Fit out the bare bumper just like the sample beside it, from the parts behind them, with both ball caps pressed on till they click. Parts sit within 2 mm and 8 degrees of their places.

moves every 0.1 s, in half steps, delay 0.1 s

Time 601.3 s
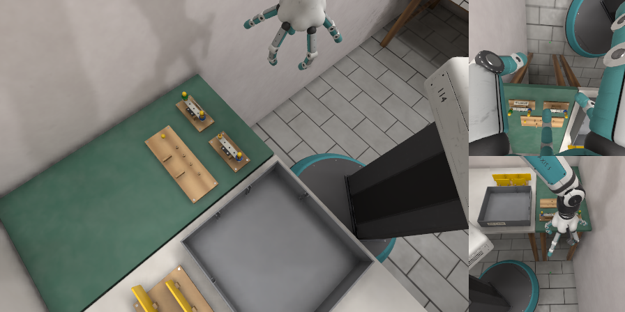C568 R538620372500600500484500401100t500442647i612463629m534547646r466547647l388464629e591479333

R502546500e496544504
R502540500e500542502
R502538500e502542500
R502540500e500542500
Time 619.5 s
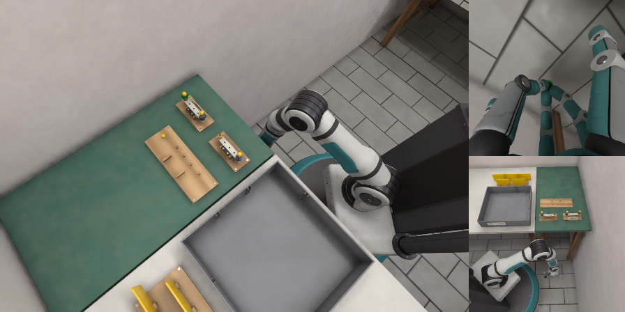C568 R537818365500600500410500457005t500491645i590470645m507509645r493508645l410471645e559659351

R509414518500512498500
R506416512500508498500
R504420508500504500500
R502426504498502500500
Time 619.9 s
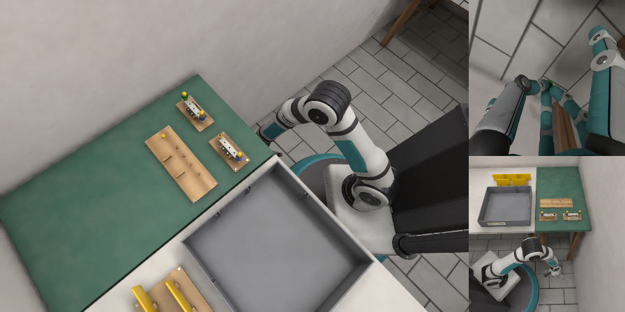C568 R539800369500600501407500464005t500491645i590470645m507509645r493508645l410471645e568644348

R502434500
R500444500
R500454500
R500468500
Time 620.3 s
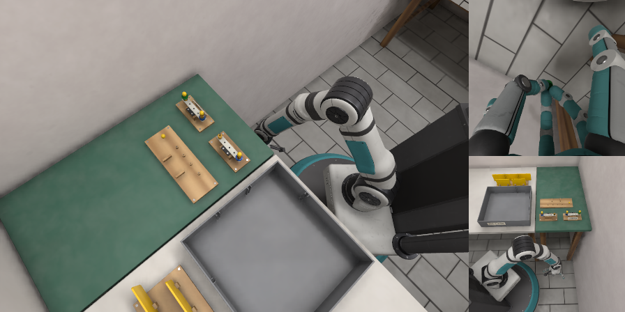C568 R539788369500600500406500465005t500491645i590470645m507509645r493508645l410471645e576634343

R500480500
R500490500
hold
hold
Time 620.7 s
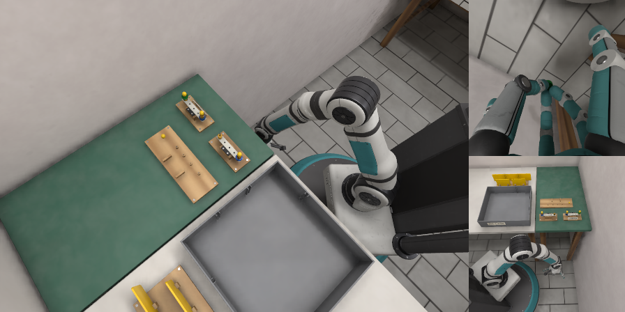C568 R539784369500600500406500465005t500491645i590470645m507509645r493508645l410471645e578632341

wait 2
R502496500
R502490500e500492498
R500482500e500484500
R500474500e498476500
R500468500e498468500
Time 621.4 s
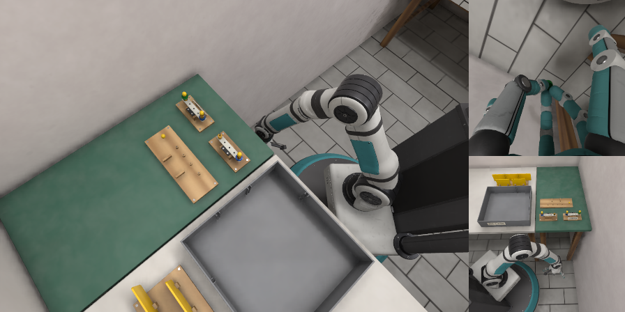C568 R539781369500600500406500465005t500491645i590470645m507509645r493508645l410471645e579630341

R502460500e500460500
R500452500e502454498
R500444500e506450494
R500448500e504452496
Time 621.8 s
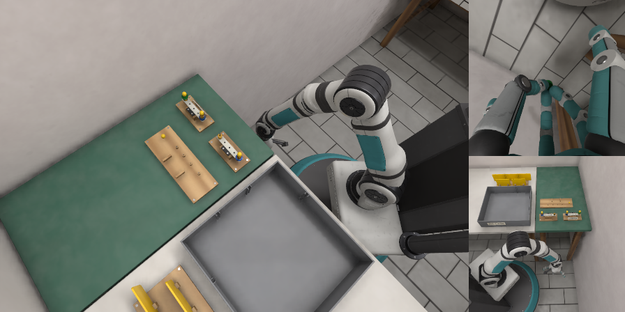C568 R539772369500600500406500465005t500491645i590470645m507509645r493508645l410471645e579622341

R502452500e502454498
R502456500e500456500
R500456500e500458500
R500460500e498460500
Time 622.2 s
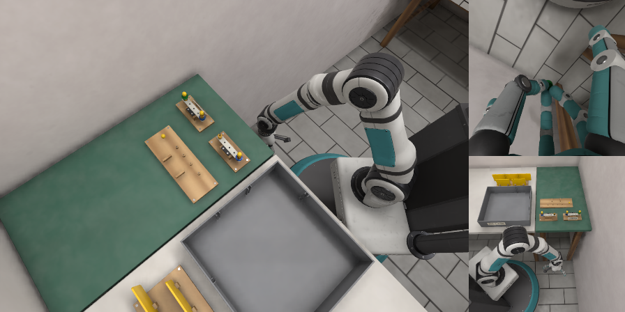C568 R539763369500600500406500465005t500491645i590470645m507509645r493508645l410471645e580612340

R500458500e500458500
R502458500e500458500
R502456500e500456498
R500458500e500458500
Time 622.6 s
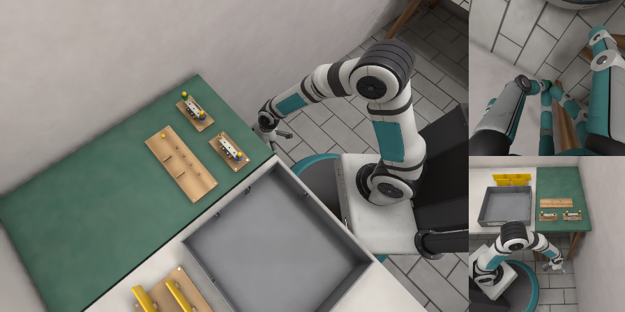C568 R539753369500600500406500465005t500491645i590470645m507509645r493508645l410471645e579603340

R500458500e500458500
R500460500e498460500
R502456500e500458498
R502456500e500458498
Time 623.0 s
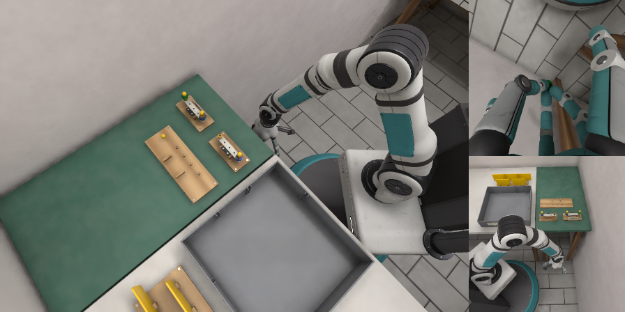C568 R539745369500600500406500465005t500491645i590470645m507509645r493508645l410471645e579594340

R502458500e500458500
R500458500e500458500
R500458500e500458500
R500456498e500458498
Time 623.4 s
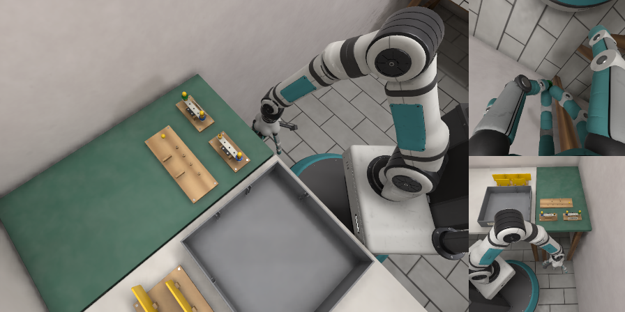C568 R539736369500600500406500465005t500491645i590470645m507509645r493508645l410471645e579585340

R502458498e498460500
R502458500e498458500
R502456500e500458500
R500458500e500458500
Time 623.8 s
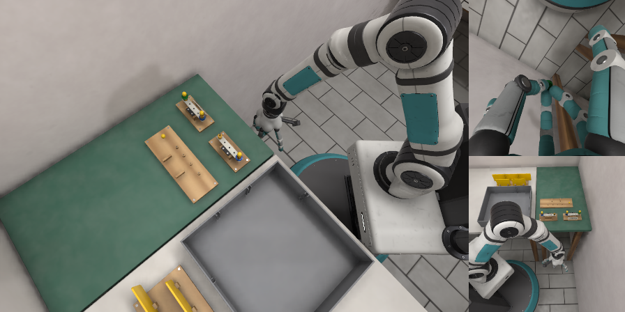C568 R539727369500600500406500465005t500491645i590470645m507509645r493508645l410471645e579576340

R502458500e500460500
R502460500e500460500
R502458500e500460500
R500458500e498460500
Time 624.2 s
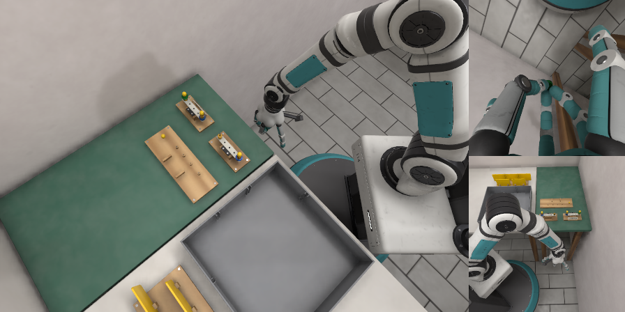C568 R539718369500600500406500465005t500491645i590470645m507509645r493508645l410471645e579568340

R500460500e498460500
R502464500e496464502
R502472500e494468504
R502480500e494478504
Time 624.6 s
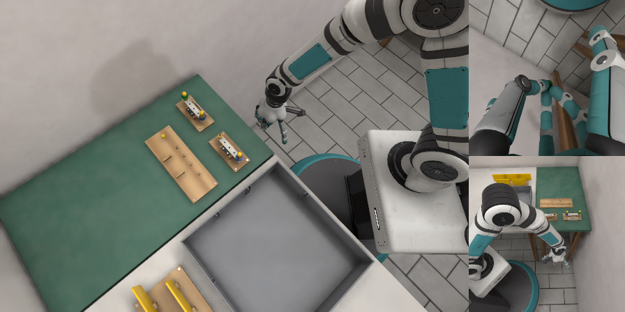C568 R539710369500600500406500465005t500491645i590470645m507509645r493508645l410471645e579559341

hold
hold
hold
R500492500
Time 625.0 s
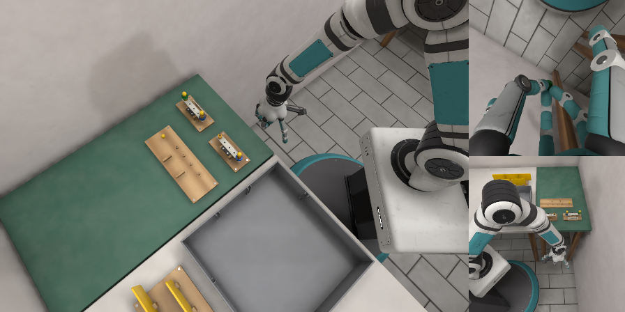C568 R539709369500600500406500465005t500491645i590470645m507509645r493508645l410471645e578557341

R500488500e500490498
R502480500e500482500
R502472500e500474500
R502466498e500466500
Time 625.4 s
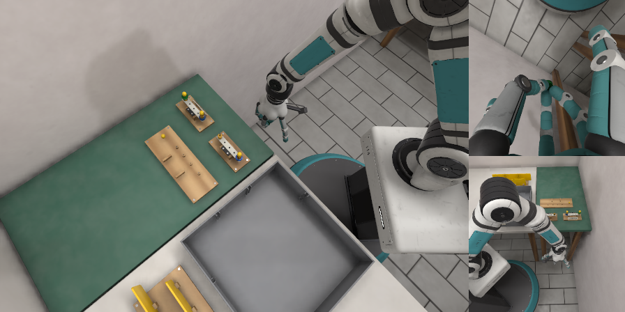C568 R539706369500600500406500465005t500491645i590470645m507509645r493508645l410471645e578555341

R502458498e500460498
R502450500e504454496
R500446500e506452494
R500452500e502456498
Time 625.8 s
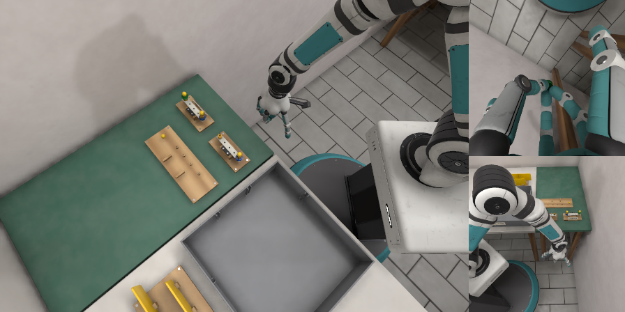C568 R539697369500600500406500465005t500491645i590470645m507509645r493508645l410471645e579547341

R502456500e500458500
R502456500e500458500
R502456500e500458500
R502456500e500458498
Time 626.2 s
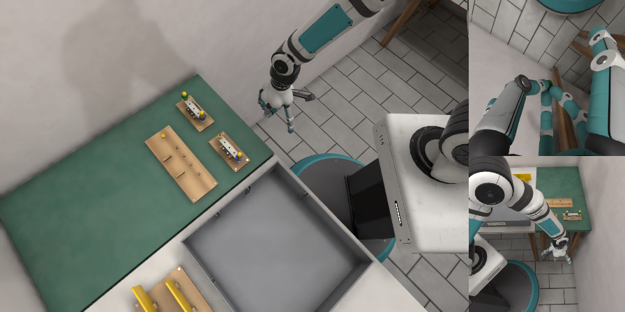C568 R539687369500600500406500465005t500491645i590470645m507509645r493508645l410471645e579537340

R500458500e500460500
R500460500e498460500
R502460500e498460500
R502456500e500458498
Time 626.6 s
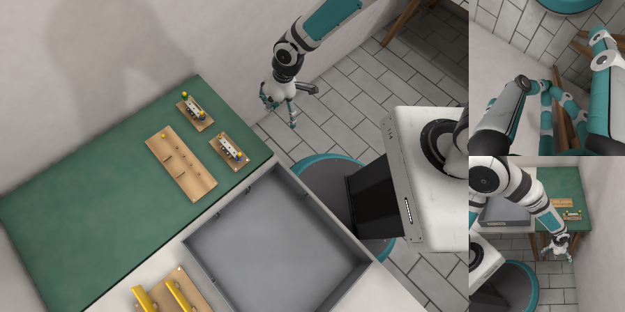C568 R539680369500600500406500465005t500491645i590470645m507509645r493508645l410471645e579528340

R502456500e500458498
R502458500e500458500
R502460500e498460500
R502460500e498460500
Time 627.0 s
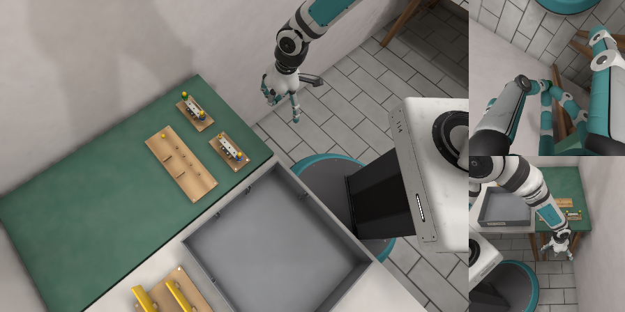C568 R539670369500600500406500465005t500491645i590470645m507509645r493508645l410471645e579520340

R502456500e500458498
R502456498e500458498
R502458498e498460500
R500458500e498458500
